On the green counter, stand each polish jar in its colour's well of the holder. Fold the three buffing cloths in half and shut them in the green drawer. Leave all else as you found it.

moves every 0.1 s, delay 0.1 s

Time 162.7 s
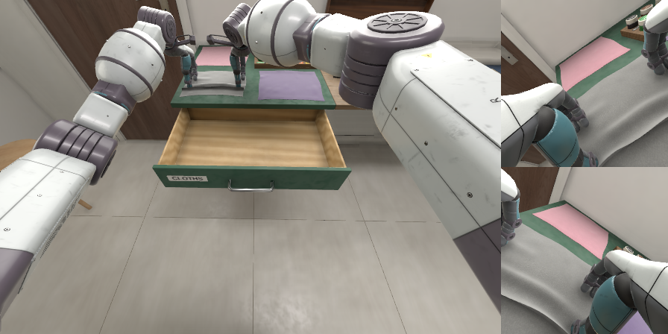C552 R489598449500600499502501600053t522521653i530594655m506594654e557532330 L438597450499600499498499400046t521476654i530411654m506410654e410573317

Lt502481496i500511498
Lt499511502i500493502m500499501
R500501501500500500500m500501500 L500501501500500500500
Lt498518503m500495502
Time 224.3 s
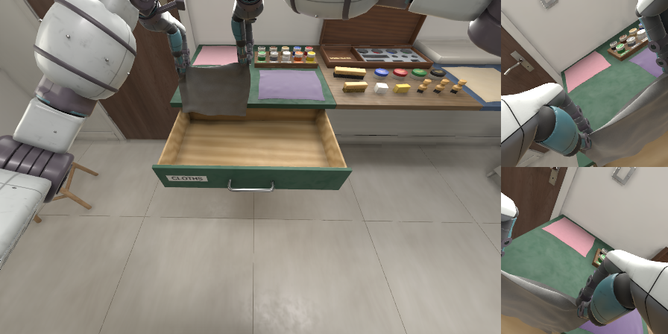C552 R496562414499600499501501600000t521549654i530562655m503560653e593508321 L446568413500600499498499400000t521449654i531434655m503439655e389574306

R501504527503500500500 L501504523503500500500
R502506527504501500500 L501505522504500500500
R501508526505501500500 L500506522505500500500
R501510525505500500500 L501508522505500500500
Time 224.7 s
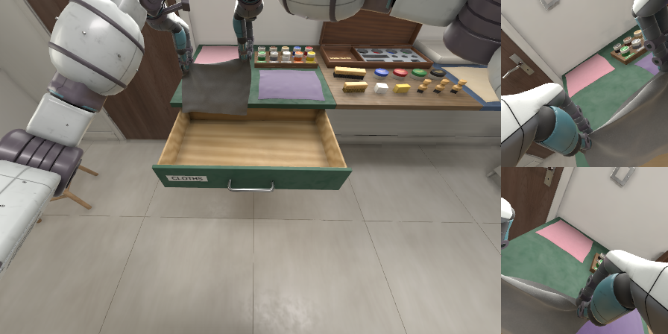C552 R497564425499600502502498600000t521549654i530562655m503560653e588510323 L447569422500600502498502400000t521449654i531434655m503439655e394573309

R501511525505500500500 L501509522505500500500e504500502
R501512525505500500500 L501509522505500500500
R501513524506500499500 L500510521506500500500
R501514523506500499500 L500510520506500500500
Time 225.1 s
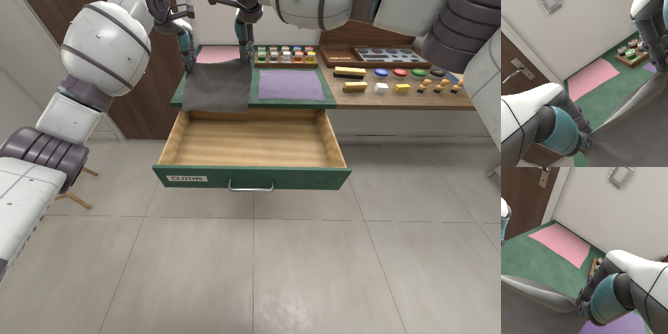C552 R497568436500600508501492600000t520549654i530562655m503560653e583514325 L447573431500600508498508400000t521449654i531434655m503439655e396572310

R501514523506500500500 L500511520506500500500
R501514524506500500500 L500511521506500499500
R501515524506500500500 L500512521506500500500
R501516523506501500500 L500511521506500500500
